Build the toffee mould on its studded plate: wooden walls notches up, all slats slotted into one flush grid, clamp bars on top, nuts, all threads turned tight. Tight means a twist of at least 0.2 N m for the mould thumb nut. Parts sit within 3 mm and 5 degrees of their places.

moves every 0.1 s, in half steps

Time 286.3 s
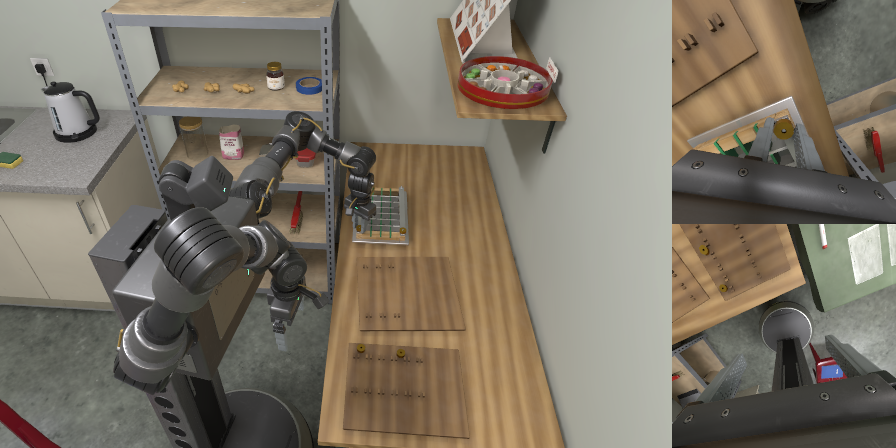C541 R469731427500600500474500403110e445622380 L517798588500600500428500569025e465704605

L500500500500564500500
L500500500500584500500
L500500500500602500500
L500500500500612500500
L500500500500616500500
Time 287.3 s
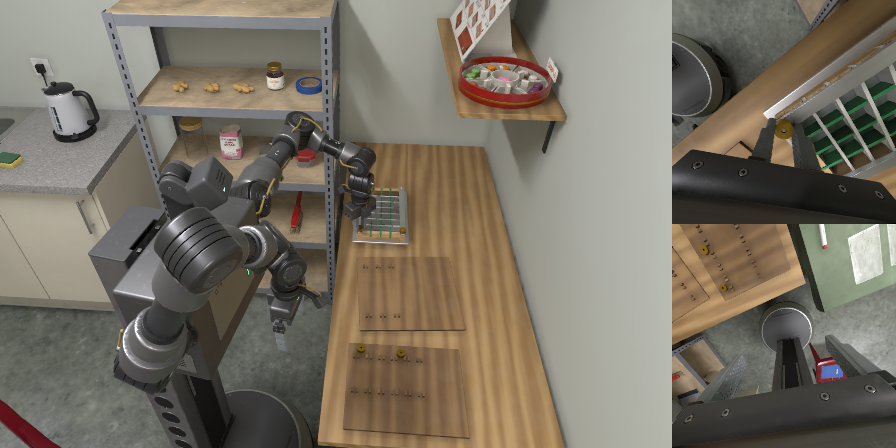C541 R469731427500600500474500403110e445622380 L517798589500600500587500549023e465704605

L500500500500618500500
L500500500500618500500
L501500498500618500500
L501500498500618500500
L501500498500618500500e498504503
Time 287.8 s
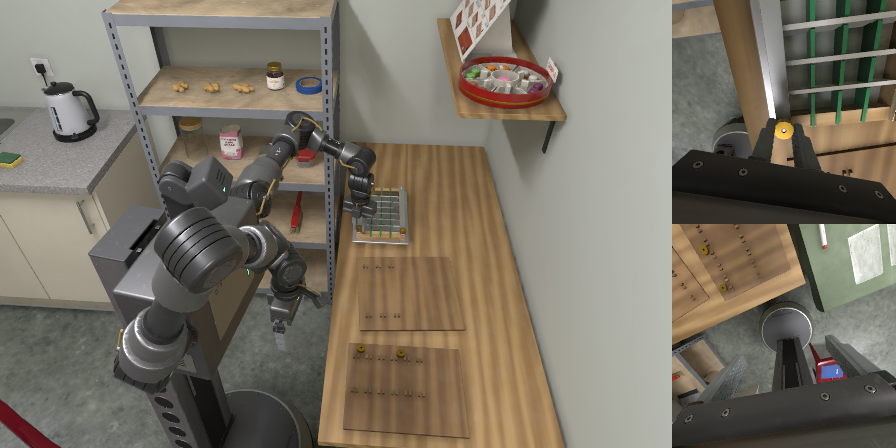C541 R469731427500600500474500403110e445622380 L517798589500600500586500450023e465703604

L500500500500618500500
L498500499500618500500
L498500499500618500500
L500500500500618500500
L500500500500616500500
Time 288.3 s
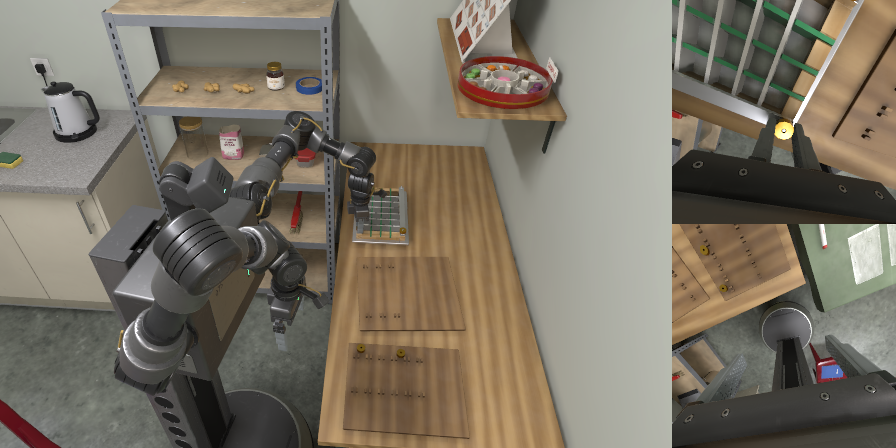C541 R469731427500600500474500403110e444622380 L517798589500600500501500400023e465704605

L500500500500618500500
L500500500500620500500
L500500500500618500500
L500500500500618500500
L500500500500618500500
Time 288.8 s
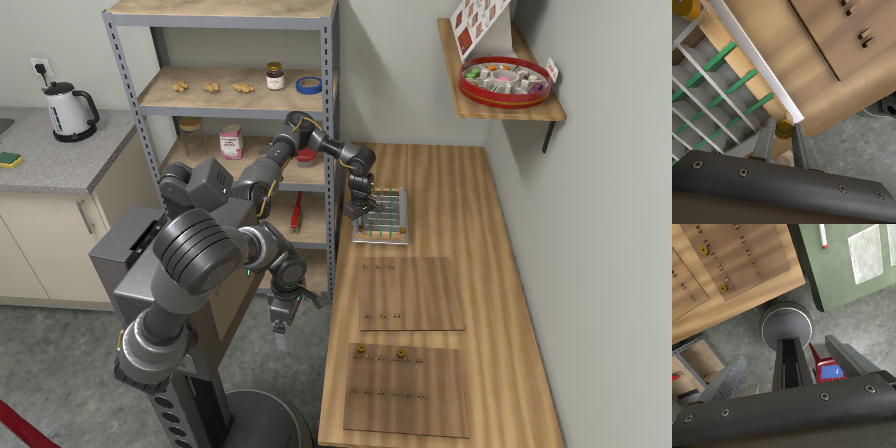C541 R469731427500600500474500403110e444622380 L517799588500600500414500449023e465703604

L500500500500616500500
L500500500500600500500
L500500500500582500500
L500500500500550500500
hold
